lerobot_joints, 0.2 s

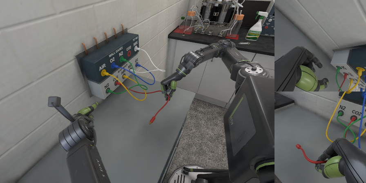R joints 78 80 -71 140 80 -55 66, 359 -168 179, -12 48 -87, 99 13 -6, 0, tips 13 42 124, 17 50 125, 7 45 62, -10 43 56, -22 42 51. L joints 108 42 -107 83 -57 35 -90, 622 82 284, 5 -96 -27, -77 -21 60, 17, tips 15 -24 124, 15 -69 125, 7 -43 74, -10 -40 66, -21 -39 59. Torso joints 417. Base. Camera 307 371 694, 28 -69 -66, -94 -35 -4
{"right_j1.pos": 77.7, "right_j2.pos": 80.0, "right_j3.pos": -70.9, "right_j4.pos": 139.6, "right_j5.pos": 80.3, "right_j6.pos": -55.0, "right_j7.pos": 66.3, "right_grip.pos": 0, "right_thumb_x.pos": 12.8, "right_thumb_y.pos": 41.7, "right_thumb_z.pos": 123.8, "right_index_x.pos": 16.8, "right_index_y.pos": 49.9, "right_index_z.pos": 125.2, "right_middle_x.pos": 6.5, "right_middle_y.pos": 45.2, "right_middle_z.pos": 62.4, "right_ring_x.pos": -10.5, "right_ring_y.pos": 43.2, "right_ring_z.pos": 55.8, "right_little_x.pos": -21.9, "right_little_y.pos": 41.7, "right_little_z.pos": 51.1, "left_j1.pos": 108.1, "left_j2.pos": 42.1, "left_j3.pos": -106.5, "left_j4.pos": 82.9, "left_j5.pos": -57.5, "left_j6.pos": 34.8, "left_j7.pos": -90.5, "left_grip.pos": 17, "left_thumb_x.pos": 15.3, "left_thumb_y.pos": -24.4, "left_thumb_z.pos": 124.2, "left_index_x.pos": 15.1, "left_index_y.pos": -69.2, "left_index_z.pos": 125.1, "left_middle_x.pos": 6.6, "left_middle_y.pos": -43.1, "left_middle_z.pos": 73.8, "left_ring_x.pos": -10.2, "left_ring_y.pos": -40.3, "left_ring_z.pos": 65.8, "left_little_x.pos": -21.5, "left_little_y.pos": -38.8, "left_little_z.pos": 59.3, "t1.pos": 417.0, "forward.pos": 0.0, "left.pos": 0.0, "turn_left.pos": 0.0}

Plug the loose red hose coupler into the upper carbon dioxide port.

{"right_j1.pos": 76.2, "right_j2.pos": 80.1, "right_j3.pos": -71.7, "right_j4.pos": 138.9, "right_j5.pos": 80.3, "right_j6.pos": -52.2, "right_j7.pos": 63.7, "right_grip.pos": 0, "right_thumb_x.pos": 17.5, "right_thumb_y.pos": 60.8, "right_thumb_z.pos": 115.9, "right_index_x.pos": 21.0, "right_index_y.pos": 29.1, "right_index_z.pos": 115.3, "right_middle_x.pos": 6.5, "right_middle_y.pos": 45.0, "right_middle_z.pos": 63.2, "right_ring_x.pos": -10.7, "right_ring_y.pos": 43.5, "right_ring_z.pos": 55.5, "right_little_x.pos": -21.4, "right_little_y.pos": 41.3, "right_little_z.pos": 51.6, "left_j1.pos": 108.1, "left_j2.pos": 42.2, "left_j3.pos": -106.5, "left_j4.pos": 83.0, "left_j5.pos": -57.5, "left_j6.pos": 34.7, "left_j7.pos": -90.5, "left_grip.pos": 17, "left_thumb_x.pos": 15.3, "left_thumb_y.pos": -24.2, "left_thumb_z.pos": 124.0, "left_index_x.pos": 14.6, "left_index_y.pos": -69.4, "left_index_z.pos": 125.0, "left_middle_x.pos": 6.6, "left_middle_y.pos": -43.2, "left_middle_z.pos": 73.7, "left_ring_x.pos": -10.3, "left_ring_y.pos": -40.6, "left_ring_z.pos": 65.3, "left_little_x.pos": -21.2, "left_little_y.pos": -38.8, "left_little_z.pos": 59.3, "t1.pos": 417.0, "forward.pos": 0.0, "left.pos": 0.0, "turn_left.pos": 0.0}
